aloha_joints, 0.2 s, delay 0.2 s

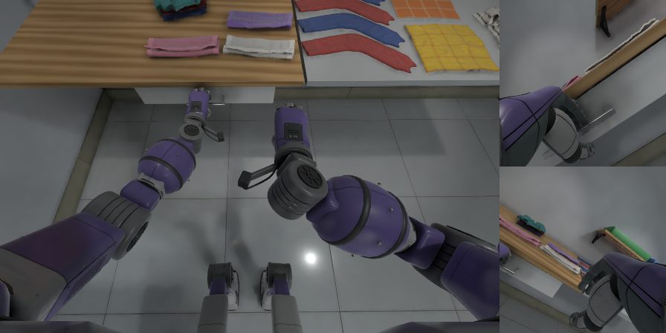R joints 42 31 -62 133 -36 -87 68, 435 -73 853, 50 -5 -86, 86 -8 50, 40, tips 15 20 125, 21 74 126, 4 74 125, -13 75 122. L joints 50 12 -31 56 -80 -18 107, 662 153 680, 62 0 -79, -79 0 -62, 28, tips 15 -25 124, 21 -69 125, 4 -67 125, -12 -69 121. Torso joints 406. Base. Head 0 66. Camera 154 0 1262, 41 0 -91, 0 -100 0
[0.870, 0.203, -0.537, 0.970, -1.392, -0.320, 1.868, 0.29, 0.015, -0.025, 0.124, 0.021, -0.069, 0.125, 0.004, -0.067, 0.125, -0.012, -0.069, 0.121, 0.734, 0.549, -1.073, 2.325, -0.631, -1.523, 1.188, 0.41, 0.015, 0.020, 0.125, 0.021, 0.074, 0.126, 0.004, 0.074, 0.125, -0.013, 0.075, 0.122, 0.406, 0.000, 0.000, 0.000, 0.001, 1.150]

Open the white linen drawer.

[0.881, 0.203, -0.548, 0.947, -1.412, -0.319, 1.900, 0.26, 0.015, -0.027, 0.124, 0.021, -0.067, 0.125, 0.004, -0.065, 0.125, -0.012, -0.067, 0.121, 0.733, 0.550, -1.074, 2.323, -0.631, -1.521, 1.190, 0.41, 0.015, 0.019, 0.125, 0.021, 0.074, 0.126, 0.004, 0.074, 0.125, -0.013, 0.075, 0.122, 0.406, 0.000, 0.000, 0.000, 0.001, 1.149]
